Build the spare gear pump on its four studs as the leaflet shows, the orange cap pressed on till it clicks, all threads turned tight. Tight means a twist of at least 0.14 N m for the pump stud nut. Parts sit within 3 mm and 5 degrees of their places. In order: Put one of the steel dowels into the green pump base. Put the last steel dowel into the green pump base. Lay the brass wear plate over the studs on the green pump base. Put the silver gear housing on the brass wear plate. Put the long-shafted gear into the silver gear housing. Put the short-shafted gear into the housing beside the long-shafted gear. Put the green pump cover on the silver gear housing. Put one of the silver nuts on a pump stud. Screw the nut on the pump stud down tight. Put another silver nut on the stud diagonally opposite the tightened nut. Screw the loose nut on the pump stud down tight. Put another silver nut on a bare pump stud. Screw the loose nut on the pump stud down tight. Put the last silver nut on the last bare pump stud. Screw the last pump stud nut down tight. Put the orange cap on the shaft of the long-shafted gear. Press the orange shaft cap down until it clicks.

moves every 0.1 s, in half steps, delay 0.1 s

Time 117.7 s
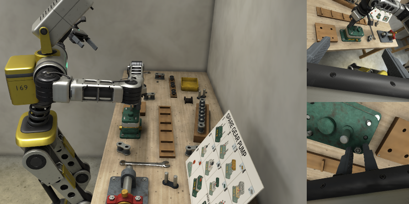C528 R483682579500600500439500580022e479624507 L420619626569547445459463417110e350657661

R500500500500496500500
R500500500500508500500
R500500500500550500500
R500500500500594500500
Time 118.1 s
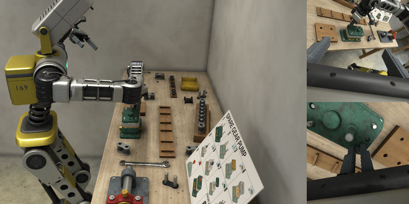C528 R483682579500600500432500574012e479624507 L420619626569547445459463417110e350657661

R500500500500612500500
R500500500500616500500
R500500500500618500500
R500500500500618500500e498514500
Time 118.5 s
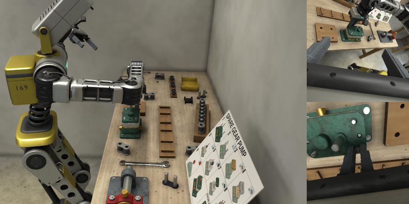C528 R483682579500600500503500600012e479625507 L420619627569547445459463417110e350657661

R500500500500616500500
R500500498500616500500
R500500498500618502500
R500500498500618502500
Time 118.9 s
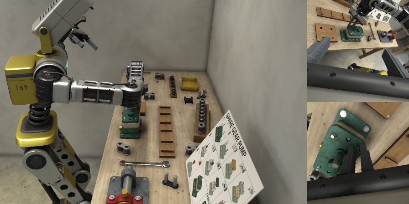C528 R483682579500600500579500562012e479628507 L420619627569547445459463417110e350657661

R498500498500616500500
R498500498498616500500
R498500498498618502500
R498500498500618502500
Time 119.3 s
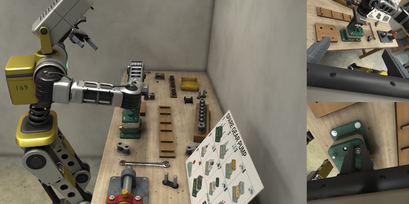C528 R483682579500600500598500479012e479629507 L420619627569547445459463417110e350657661

R498500498500616502500
R498500498498616502500
R498500498498618502500
R498500500500618502500
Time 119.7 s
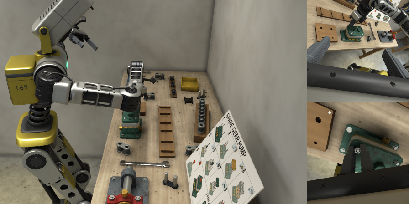C528 R483682579500600500546500411012e478632507 L420619627569547445459463417110e350657661

R498500500500616502500e496518504
R498500500500616502500
R498500500500616502500
R498500500500616502500
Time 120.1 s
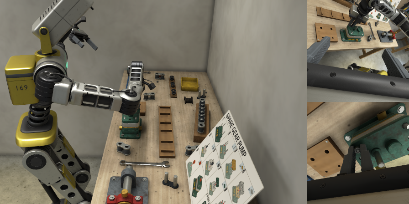C528 R483682579500600500461500408012e477635507 L420619626569547445459463417110e350657661

R498500500500618502500
R498500500500610500500
R498500500500568500500
R498500500500524502500
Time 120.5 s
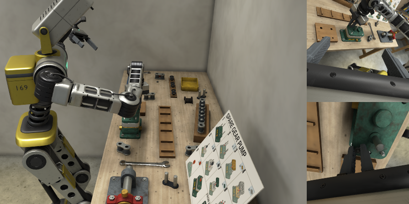C528 R483682579500600500405501469012e476639508 L420619627569547445459463417110e350657661

hold
hold
R498500500500500500510
R498500500500492500500
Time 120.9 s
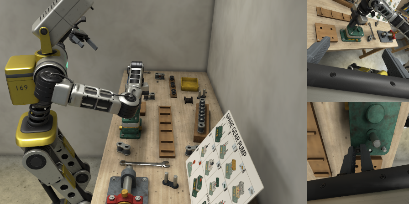C528 R483682579500600500402500480012e476639508 L420619626569547445459463417110e350657661

R498500500500452502500
R502500500500408500500
R502500500500388500500
R500500500500384500500
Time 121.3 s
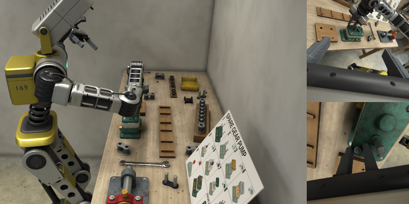C528 R483682579500600500421500439022e477637508 L420619626569547445459463417110e350657661

R500500500500384500500
R500500500500384500500
R502500500500384500500
R500500500502384500500
